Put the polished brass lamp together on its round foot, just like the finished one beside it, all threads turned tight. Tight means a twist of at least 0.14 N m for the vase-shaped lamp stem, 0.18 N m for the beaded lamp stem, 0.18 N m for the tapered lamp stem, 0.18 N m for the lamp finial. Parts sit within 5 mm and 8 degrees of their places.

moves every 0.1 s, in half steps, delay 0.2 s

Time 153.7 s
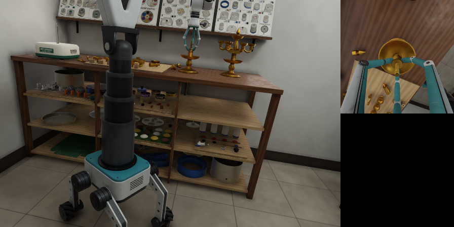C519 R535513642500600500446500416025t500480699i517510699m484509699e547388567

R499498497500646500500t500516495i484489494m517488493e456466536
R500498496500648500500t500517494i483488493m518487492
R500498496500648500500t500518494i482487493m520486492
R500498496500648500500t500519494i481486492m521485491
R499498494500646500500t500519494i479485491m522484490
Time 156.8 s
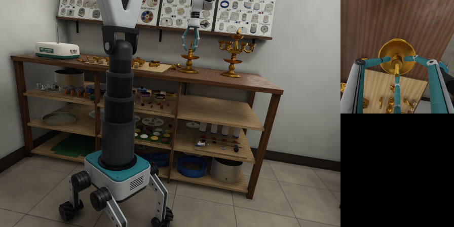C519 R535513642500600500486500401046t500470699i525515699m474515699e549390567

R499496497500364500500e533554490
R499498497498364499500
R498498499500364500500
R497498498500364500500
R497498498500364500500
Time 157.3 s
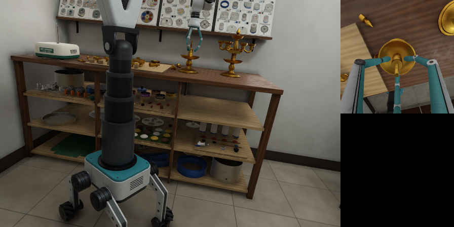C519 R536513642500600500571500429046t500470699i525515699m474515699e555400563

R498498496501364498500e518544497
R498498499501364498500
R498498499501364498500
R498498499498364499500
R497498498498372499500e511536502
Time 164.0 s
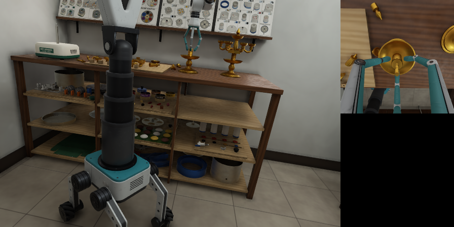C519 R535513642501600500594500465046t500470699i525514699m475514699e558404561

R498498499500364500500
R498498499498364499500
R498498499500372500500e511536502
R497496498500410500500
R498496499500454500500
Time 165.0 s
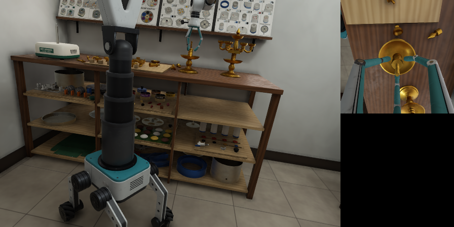C519 R535513642500600500565500576046t500470699i525514699m475514699e561411559

R497498498501510498500t500505500
R497498498500518500500t500505500i496498500m503498500
R499496497500532500500t500505500i496498500m503498500
R498498499500570500500t500505500i496498500m503498500e496496509
R498498499500608500500t500505500i496498500m503498500
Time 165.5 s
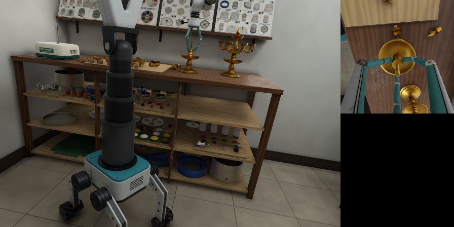C519 R535513641500600500572500570033t500478699i520512699m479512699e561411560

R498498499500636500500t500499500i496498500m503498501
R498498499500644500500t500499500i501500500m503498501
R498498499502648501500t500507498i493497498m506497498e486474515
R498498499502648501500t500520494i479489492m519489492
R498498499502648501500t500530488i466481484m531482484
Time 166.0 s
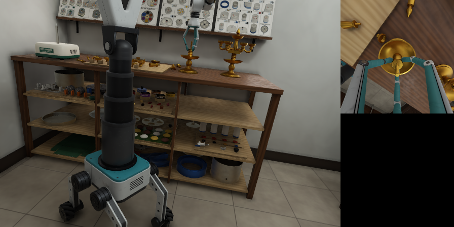C519 R535513641500600500598500482028t500480700i518510699m483510700e558404561

R499496497500646500500t500528489i466482484m530480485
R499496497500646500500t500530488i464480482m533478483e477470521
R499496497500648500500
R499496497500648500500
R499496497500648500500
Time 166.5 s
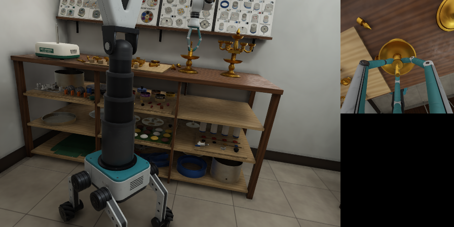C519 R535513642500600500527500404023t500483698i516509699m484510699e553396564

R498496496502648501500e468464524
R498496496502648501500
R498496496502648501500t500526490i469481485m529480485
R498496496500646500500t500527489i467480484m531479484
R497496498500646500500t500529489i465479483m533478483e457466534
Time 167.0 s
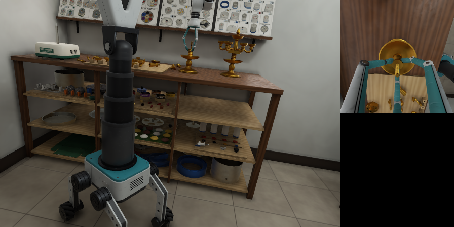C519 R535513642500600500418500443023t500483698i516509699m484510699e545386569

R497496498500642500500
R498496499502622501500
R498496499500596500500
R498494499500576500500t500526490i469482485m529480485
R498496499500570500500t500520493i476486490m522483490
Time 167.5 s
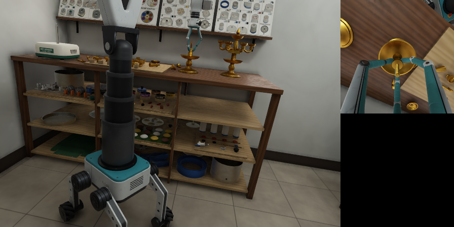C519 R535514642500600500403500526023t500483699i516509699m484509699e535378575

R498496499502568501500
R498494499503568499500
R498496499501568498500e478496519
R498496499500566500500
R498496499500552500500t500522492i474484489m524483488
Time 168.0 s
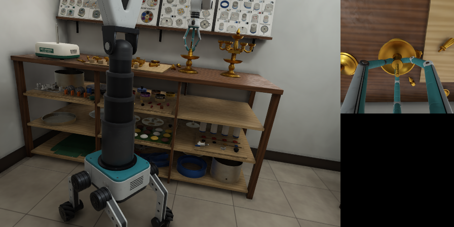C519 R535514642501600500433500575024t500482699i516509699m484509699e528374578

R499496497500536500500t500523492
R499496497500520500500t500521493i476486490m522484489
hold
hold
hold
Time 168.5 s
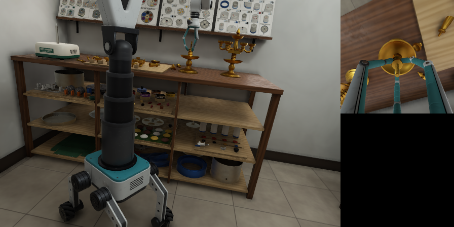C519 R535514641500600500451500587024t500482699i516509699m484509699e526373580

hold
hold
R499494497
hold
Ri477484490m523483489
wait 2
R499494497501498498500t500511497i488492496m512491495
R499494497501494498500t500501500i499500500m500500501
R499494497500486500500t500499500i501501500m499501500
R499494497500474500500t500499500i501501500m499501500
R499496497500442500500t500498499i502500499m499501499
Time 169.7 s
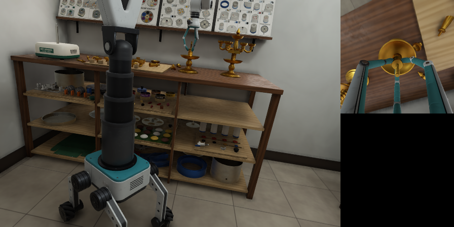C519 R535513641501600500449500586026t500481699i517510699m482510699e526373580

R499496497500408500500t500498499i502500499m498501499
R499498497500382500500t500492500i507503500m493504500
R499498497500374500500t500491500i507504500m492505500
R499498497501374498500t500494501i505503501m495503501e558546480
R498498499501374498500
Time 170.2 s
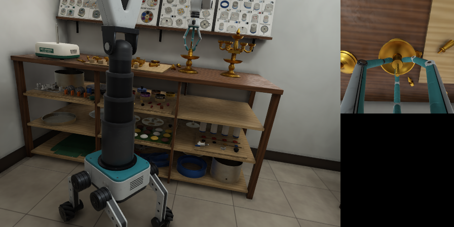C519 R535513641500600500406500535043t500472699i524513699m476514699e534377575

R497498498499374497500
R499498497498374499500m501500500
R498498499498374499500
R498498499500374500500
R498498496500372500500e542552487
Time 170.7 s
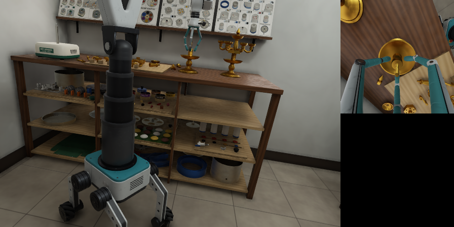C519 R536513642500600500418500443046t500471699i526515700m474515700e544385569

R498496496501380498500
R498496499501416498500
hold
R498498499498488499500
hold
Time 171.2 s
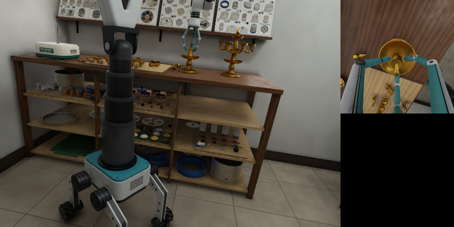C519 R536513641500600501478501402046t500471699i526515700m474515700e551392565

R498498499500500500500
hold
Rt500503500i497499500m502499500
R498496496500504500500t500505500i495498500m504497500
R498496496500510500500t500505500i496497500m504497500
R499498497500518500500t500505500i496497500m504497500
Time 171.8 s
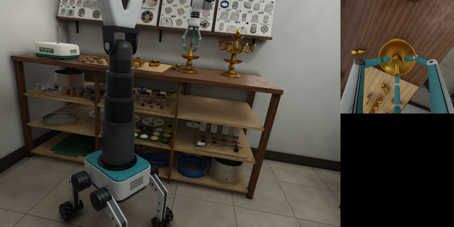C519 R536513642500600500479500402044t500472699i524514700m475514700e551392566

R498498499500528500500t500505500i496497500m504498500
R498498499500544500500t500505500i496498500m505498500
R498498499500558500500t500505500i496498500m504498500e489494514
R499496497500566500500t500499500i496498500m504498500
R499496497500568500500i499500500m500499500
